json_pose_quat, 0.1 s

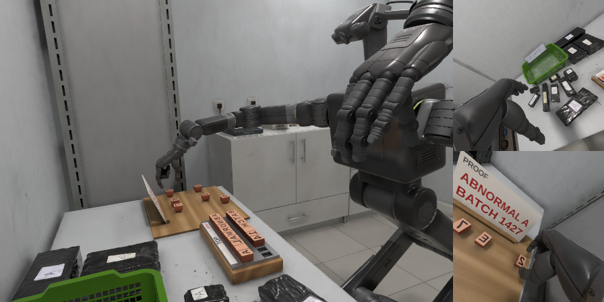R 614 -433 60, 0 0 -100, 100 -5 0, 23, tips 15 21 124, 15 73 125, 6 44 74, -10 40 66, -21 39 59. L 497 397 336, 0 0 -100, -100 0 0, 96, tips 15 12 123, 21 -106 124, 4 -106 125, -13 -107 122, -28 -104 102. Base. Camera 808 664 415, -36 -91 -21, -92 38 -5
{"right": {"position": [0.614, -0.433, 0.060], "rotation": [0.001, 0.725, 0.689, 0.002], "gripper": 0.023, "thumb": [0.015, 0.021, 0.124], "index": [0.015, 0.073, 0.125], "middle": [0.006, 0.044, 0.074], "ring": [-0.010, 0.040, 0.066], "little": [-0.021, 0.039, 0.059]}, "left": {"position": [0.497, 0.397, 0.336], "rotation": [0.000, 0.707, -0.707, -0.001], "gripper": 0.096, "thumb": [0.015, 0.012, 0.123], "index": [0.021, -0.106, 0.124], "middle": [0.004, -0.106, 0.125], "ring": [-0.013, -0.107, 0.122], "little": [-0.028, -0.104, 0.102]}, "base": [0.000, 0.000, 0.000]}

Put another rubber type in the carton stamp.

{"right": {"position": [0.613, -0.432, 0.039], "rotation": [0.001, 0.725, 0.689, 0.001], "gripper": 0.018, "thumb": [0.015, 0.026, 0.124], "index": [0.015, 0.068, 0.125], "ring": [-0.010, 0.040, 0.065]}, "left": {"rotation": [0.001, 0.707, -0.707, -0.001]}}
